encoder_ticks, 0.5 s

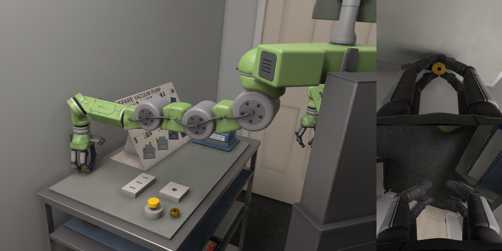R joints 20 -17 93 36 59 -147 -31, 475 -343 54, 0 0 -100, 34 94 0, 26, tips 19 -21 147, 18 21 146, -18 21 147, -18 -21 146. L joints 48 66 9 17 36 -112 -44, 506 664 29, -1 0 -100, -84 54 0, 0, tips 19 6 146, 18 -9 146, -18 -7 146, -18 8 146. Torso joints 646. Base. Camera -638 645 644, 88 -31 -36, -31 -95 5
2280,1853,3105,2462,2718,381,1692,26,19,-21,147,18,21,146,-18,21,147,-18,-21,146,2591,2796,2145,2242,2462,778,1547,0,19,6,146,18,-9,146,-18,-7,146,-18,8,146,646,0,0,2048

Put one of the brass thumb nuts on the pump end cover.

2280,1853,3105,2463,2718,381,1691,26,19,-21,147,18,21,147,-18,21,147,-18,-21,147,2593,2750,2218,2243,2483,743,1575,0,18,-3,142,18,5,141,-18,5,140,-18,-5,140,646,0,0,2048
